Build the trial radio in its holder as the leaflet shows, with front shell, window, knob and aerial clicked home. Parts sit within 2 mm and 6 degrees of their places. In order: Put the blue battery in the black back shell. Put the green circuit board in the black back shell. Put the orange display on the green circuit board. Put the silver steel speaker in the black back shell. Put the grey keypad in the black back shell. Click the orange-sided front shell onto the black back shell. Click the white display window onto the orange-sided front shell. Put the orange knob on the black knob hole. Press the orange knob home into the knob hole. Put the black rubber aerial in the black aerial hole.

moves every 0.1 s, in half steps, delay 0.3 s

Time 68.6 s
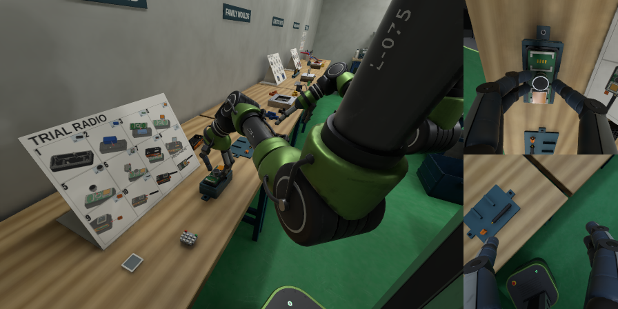C532 R574583460482588543592500539126t500425646i512574647m488574647e615547359 L496603392500600500412500547032t500525646i512478647m488475647e534547300

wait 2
L501486497t500504500i500496500m500497500
L499474491503500501500t500509500i500491500m500491500
L493464471508500505500
L486464445517498508500
L481472422525498513500
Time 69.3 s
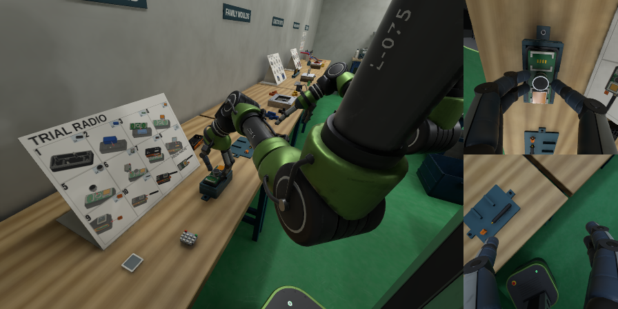C532 R574583460482588543592500539126t500425646i512574647m488574647e615547359 L496602392500600500412500547034t500526646i512475647m488475647e534547300

L481482410534496516500
L479490404537496521500
L477496401536496522500
L474498393525496520500
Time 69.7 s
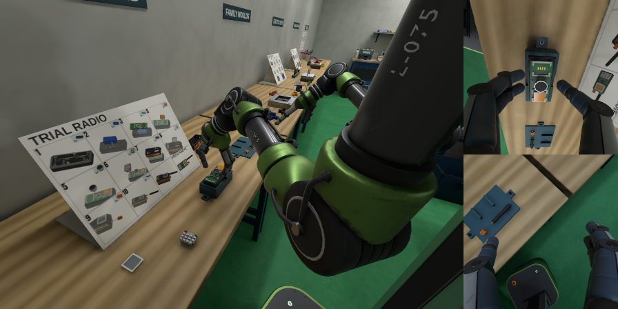C532 R574583460482588543592500539126t500425646i512574647m488574647e615547359 L493597382494599513411489545048t500533646i512468647m488468647e538548284

L472500385511494514500
L470502386492492503500
L470506393476494492500
L473512406467494481500
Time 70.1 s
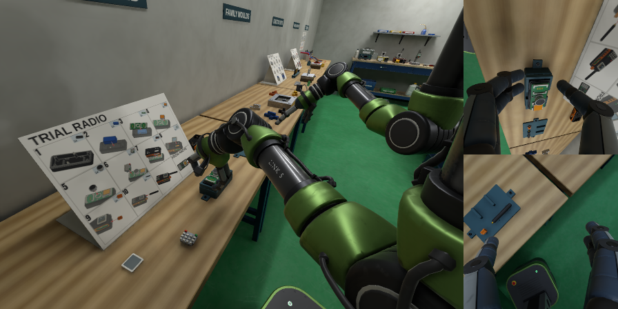C532 R574583460482588543592500539126t500425646i512574647m488574647e615547359 L489596367483594528413472540048t500533646i512468647m488468647e548543262

L475520416464496478500
L478530424469498477500
L480540432474498478500
L487544449483498485500
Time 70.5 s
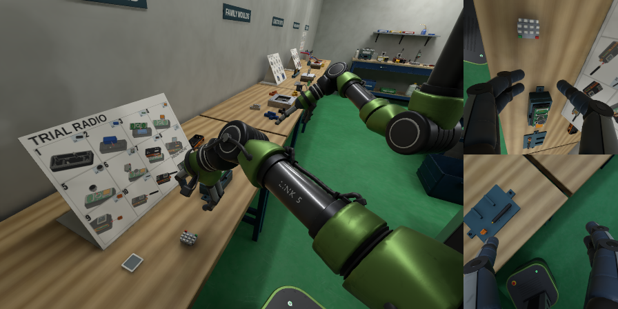C532 R574583460482588543592500539126t500425646i512574647m488574647e615547359 L484598347489599513409485539049t500533646i512468647m488468647e555542262

L493540471490498492500
L497524488
L500512496
hold
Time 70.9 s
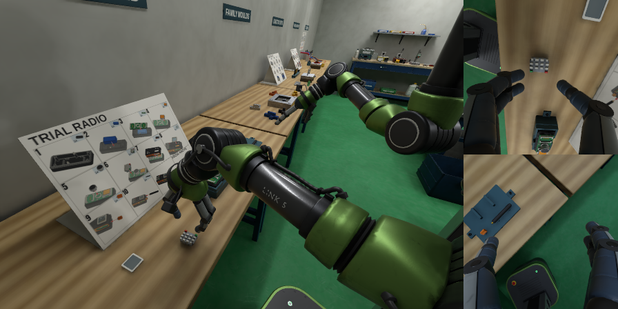C532 R574583460482588543592500539126t500425646i512574647m488574647e615547359 L482604338499600502408498540049t500533646i512468647m488468647e557543267

hold
hold
L502510499499500498500
L503522501
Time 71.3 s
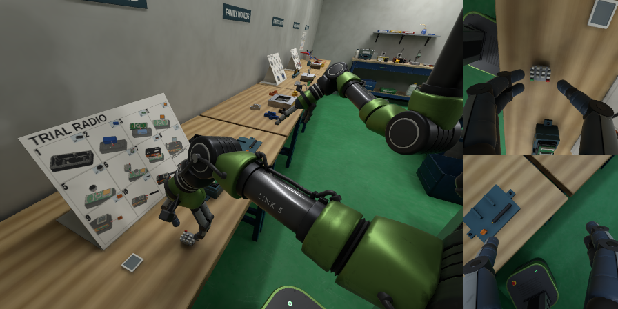C532 R574583460482588543592500539126t500425646i512574647m488574647e615547359 L481607337500600501408499539049t500533646i512468647m488468647e557543267

L501534502
L501542502500498500500
L503540501
L502532499
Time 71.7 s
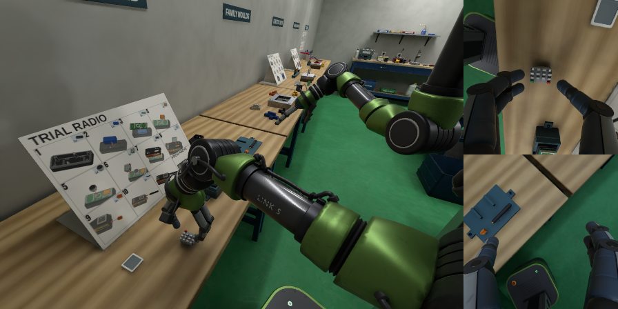C532 R574583460482588543592500539126t500425646i512574647m488574647e615547359 L481611337500600500408500539049t500533646i512468647m488468647e556543267

hold
hold
hold
L502500499t500496500i500505500m500505500
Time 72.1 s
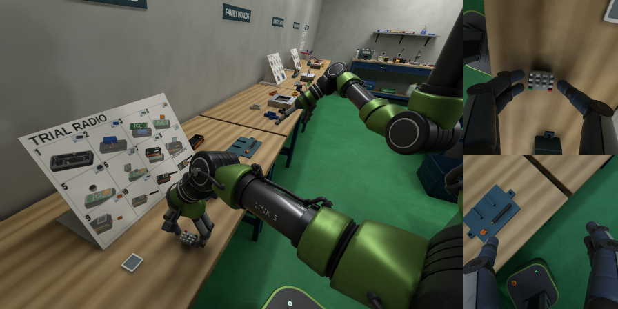C532 R574583460482588543592500539126t500425646i512574647m488574647e615547359 L482616337500600500408500538049t500533646i512468647m488468647e555544268

Lt500495500i500506500m500506500
Lt500495500m500506500
Lt500495500i500506500m500507500
Lt500495500i500506500m500507500
Lt500499500i500506500m500503500
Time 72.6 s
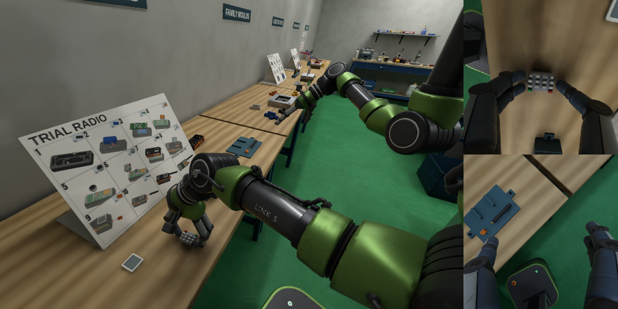C532 R574583460482588543592500539126t500425646i512574647m488574647e615547359 L482616337500600500408500538039t500529646i512473647m488473647e555544268

Lt500497499i500502499m500503499
Lt500493498i500504498m500505498
Lt500489497i500506498m500507498
hold
Li500507498m500508497
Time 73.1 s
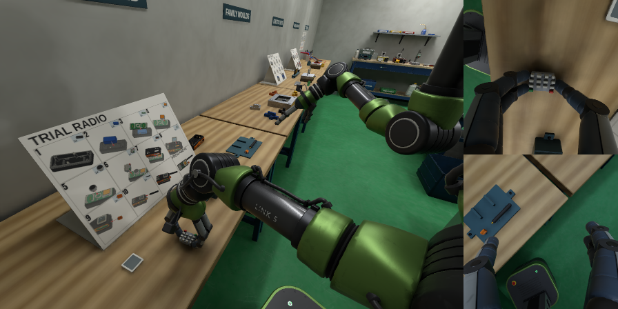C532 R574583460482588543592500539126t500425646i512574647m488574647e615547359 L482616337500600500408500538035t500528646i512476647m488476647e555544268

hold
Lm500508498
hold
hold
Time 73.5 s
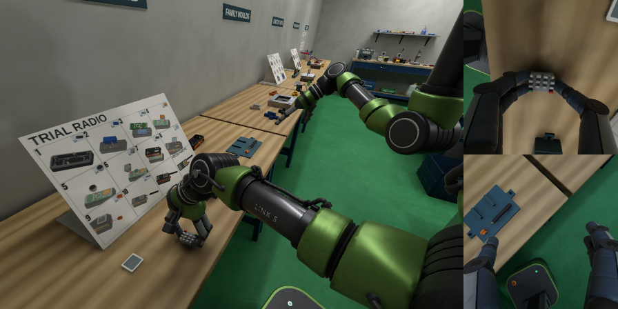C532 R574583460482588543592500539126t500425646i512574647m488574647e615547359 L482616337500600500408500538034t500527645i512476647m488476647e555544268

L500486500
L500470500501500502500
L503444501506502506500
L505424504512502511500
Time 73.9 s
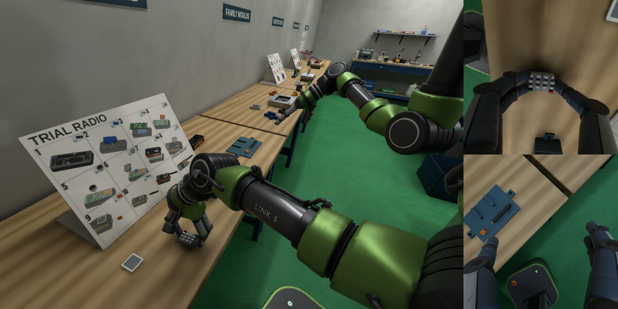C532 R574583460482588543592500539126t500425646i512574647m488574647e615547359 L482616337500600500408500538034t500527645i512476647m488476647e555544268

L508414509520502520500
L510412520526502526500
L515416531531502530500
L517422546534502528500
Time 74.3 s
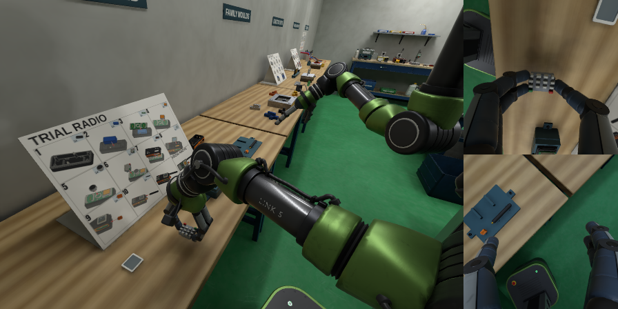C532 R574583460482588543592500539126t500425646i512574647m488574647e615547359 L482606338496600504408495539034t500527645i512476647m488476647e558542264

L521434570532502520500
L523446592526504512500
L527464613517506501500
L530480621507506493500
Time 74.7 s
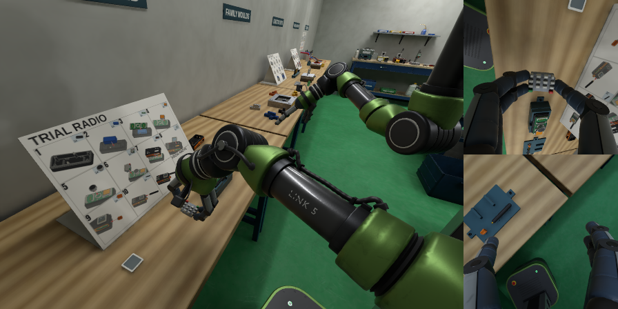C532 R574583460482588543592500539126t500425646i512574647m488574647e615547359 L484591346478595524412471537034t500527645i512476647m488476647e559539254

L528496618492504484500
L526506607477504479500
L523516595468504476500
L521524584463504476500
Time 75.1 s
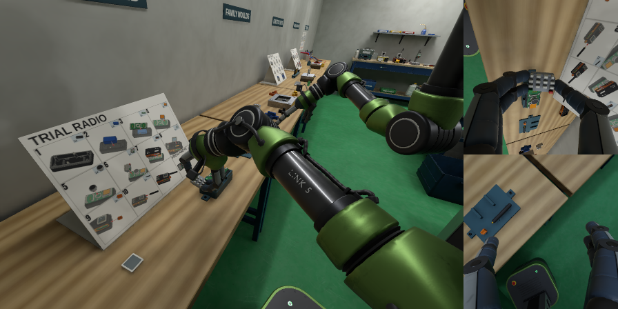C532 R574583460482588543592500539126t500425646i512574647m488574647e615547359 L488586364480593531412469537034t500527645i512476647m488476647e547544263

L516538570463502479500
L513548558468502483500
L509550537478502488500
L507542519488500493500
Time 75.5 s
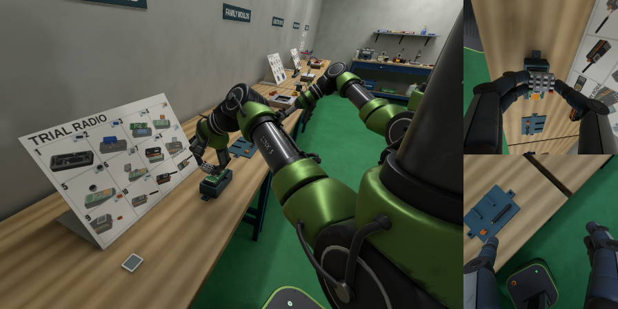C532 R574583460482588543592500539126t500425646i512574647m488574647e615547359 L492590380493599514410488542034t500527645i512476647m488476647e537548286

L503526505
L502512499499500498500
hold
hold
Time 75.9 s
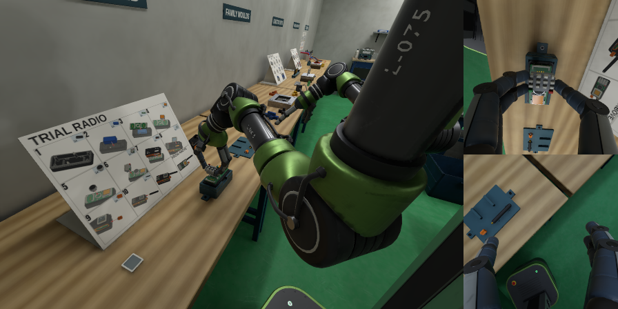C532 R574583460482588543592500539126t500425646i512574647m488574647e615547359 L493598386500600500410500544034t500527645i512476647m488476647e534547296

hold
L499508498
L501516497498500501500
L501522497
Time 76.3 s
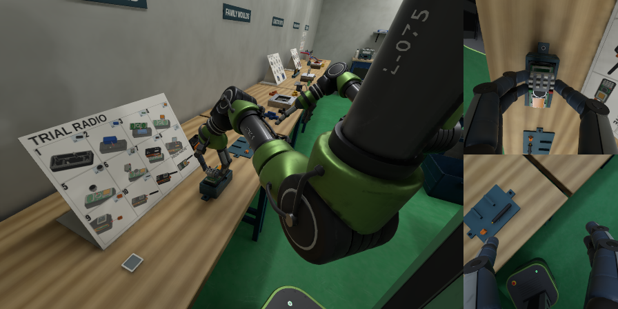C532 R574583460482588543592500539126t500425646i512574647m488574647e615547359 L493599386501600500410501544034t500527645i512476647m488476647e534547296

L502520499
L501514497
hold
hold
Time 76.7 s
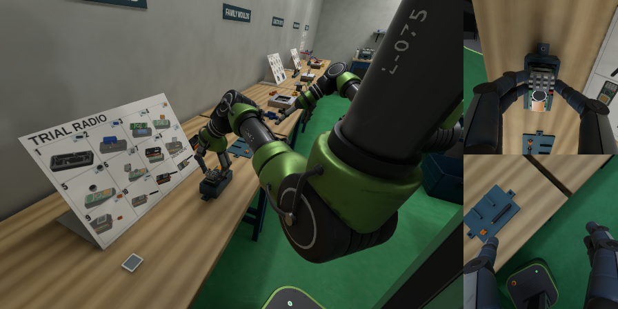C532 R574583460482588543592500539126t500425646i512574647m488574647e615547359 L493603386500600499410501544034t500527645i512476647m488476647e534547296

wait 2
Lt500493498i500505498m500506498
Lt500498500i500502500m500502500
Lt500501500i500499500m500499500
Lt500502500i500498500m500498500
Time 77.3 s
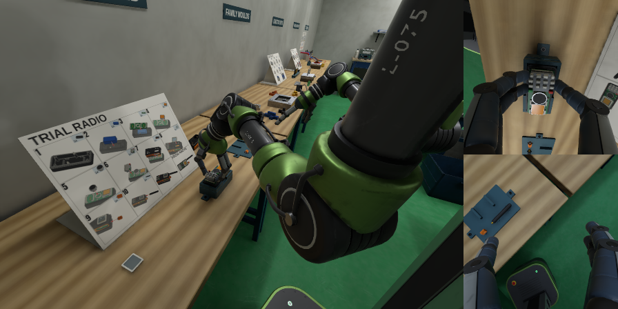C532 R574583460482588543592500539126t500425646i512574647m488574647e615547359 L493603386500600499410501544034t500527645i512476647m488476647e534547296

Lt500503500i500497500m500497500
Lt500503500i500496500m500496500
Lm500496500
Lt500501500
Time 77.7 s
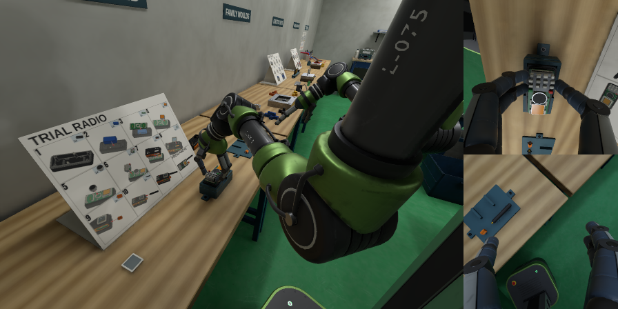C532 R574583460482588543592500539126t500425646i512574647m488574647e615547359 L493603386500600499410501544039t500529645i512473647m488474647e534547296

hold
hold
L502488499
L500474500503500501500t500504500i500496500m500497499
L497456499509500504500t500510500i500490500m500490499
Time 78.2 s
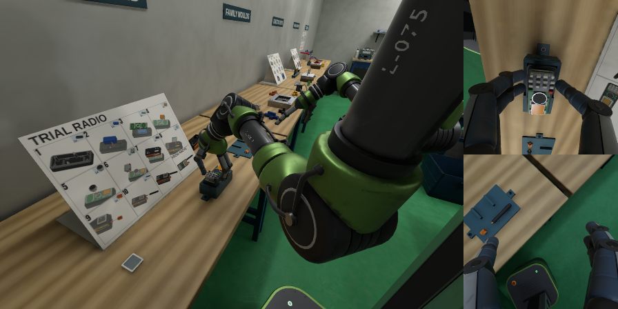C532 R574583460482588543592500539126t500425646i512574647m488574647e615547359 L493603386500600499410501544044t500531645i512470647m488470647e534547296

L494444499517498508500
L485440502526496514500
L475446509532496517500m500497500
L460454519535496518500
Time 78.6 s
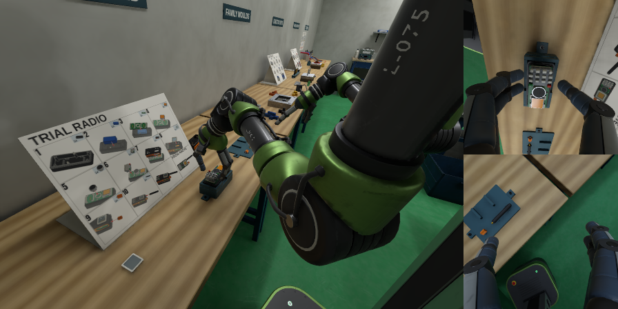C532 R574583460482588543592500539126t500425646i512574647m488574647e615547359 L493597386498600504410497543058t500538646i512463647m488463646e535547294

L445464526535494518500i500499500
L437476531532494517500
L435488532529494515500
L448494526522496512500
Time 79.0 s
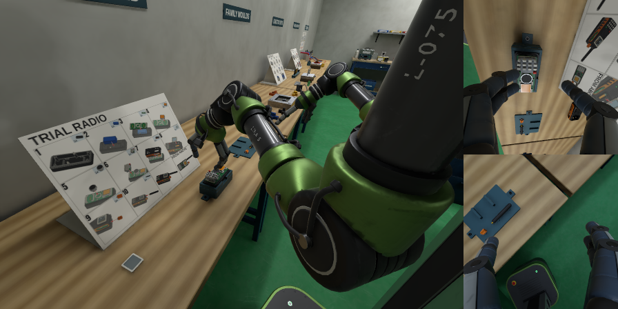C532 R574583460482588543592500539126t500425646i512574647m488574647e615547359 L485588391487596525410478538063t500541645i512461647m488460646e536548289

L462496519515496509500
L480498510
hold
hold
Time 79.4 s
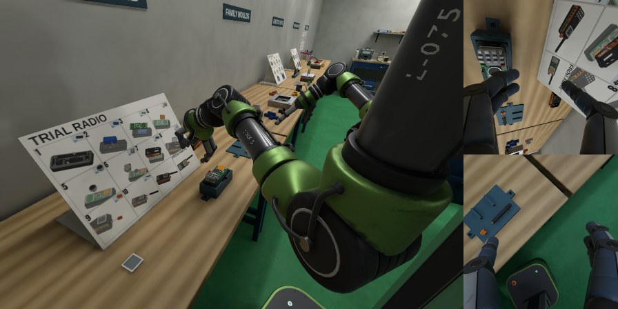C532 R574583460482588543592500539126t500425646i512574647m488574647e615547359 L476587395480591535411468532063t500541645i512460647m488460646e536548290

hold
hold
B504494500
B510485500
B518473500
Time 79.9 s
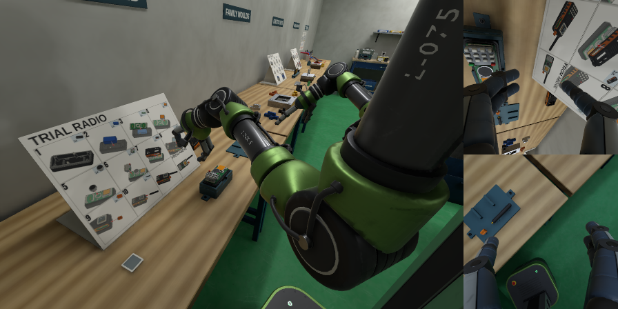C532 R574583460482588543592500539126t500425646i512574647m488574647e615547359 L475587396479591536411467531063t500541645i512460647m488460646e536548290

B524464500
B529456500
B533451499
B535447499
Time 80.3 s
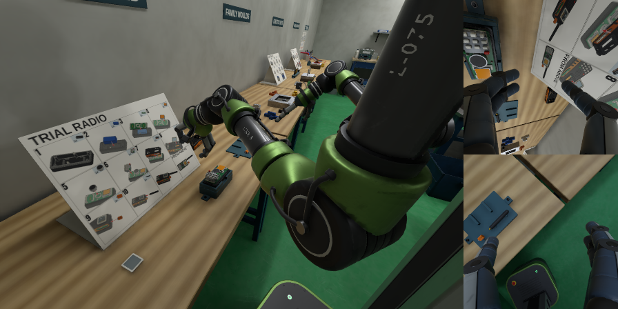C532 R576582471482588544592500539126t500425646i512574647m488574647e617547371 L477587406479590537411466531063t500541645i512460647m488460646e538548302

B535447500
B533450500
B530455500
L500498493 B526461500
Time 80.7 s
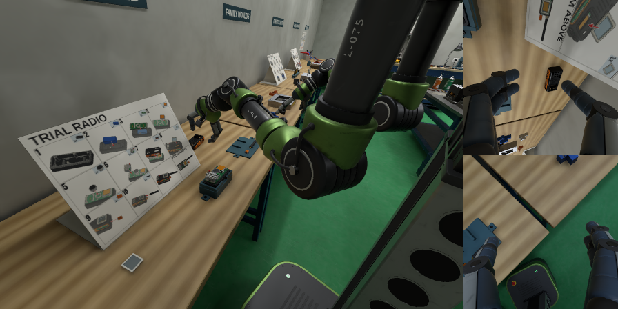C532 R582583502482588543592500539126t500425646i512574647m488574647e622547397 L483587438479591536411467532063t500541645i512460647m488460646e543548329

B520470500
B514480500
B506491500
hold
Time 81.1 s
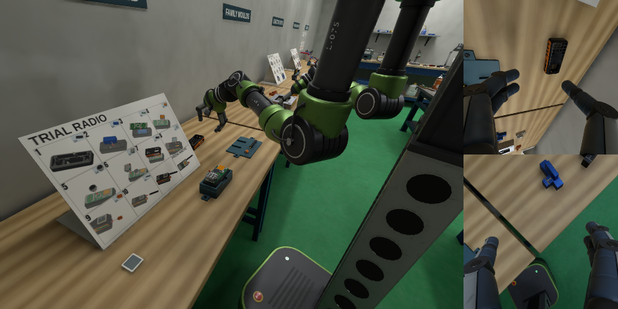C532 R586583519482589543592500539126t500425646i512574647m488574647e626547417 L486587455479591536411467532063t500541645i512460647m488460646e547548348

hold
hold
hold
hold
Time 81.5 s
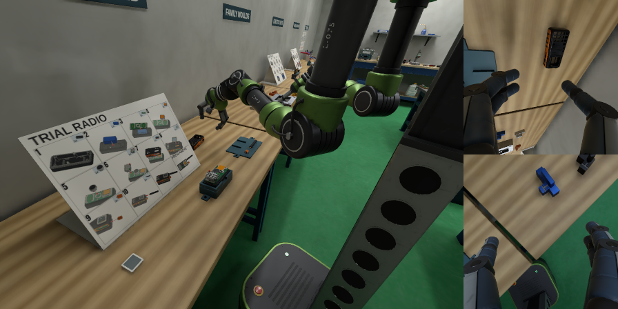C532 R586582520482588543592500539126t500425646i512574647m488574647e626547419 L487587456479591537411467531063t500541645i512460647m488460646e547548351

hold
hold
hold
hold
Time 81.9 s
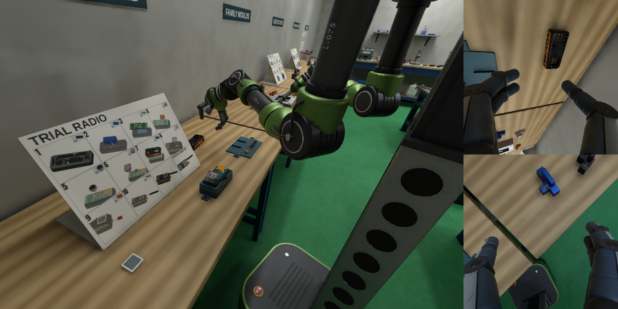C532 R586583522482588543592500539126t500425646i512574647m488574647e626547420 L487587457479591536411467532063t500541645i512460647m488460646e547548351

hold
hold
hold
L492508503496500498500
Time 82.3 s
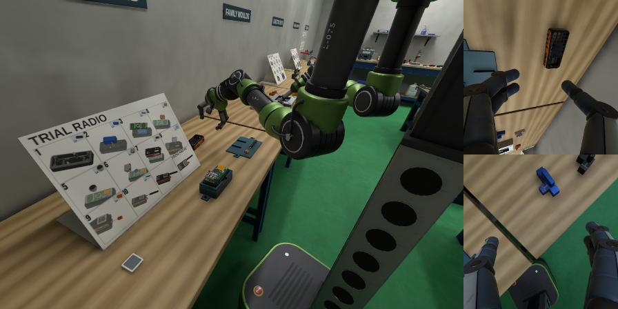C532 R586583521482588543592500539126t500425646i512574647m488574647e626547420 L487587457479591536411467531063t500541645i512460647m488460646e547548351

L483518506492500495500
L465534513485498491500
L453548519478496488500
L441558523472494482500
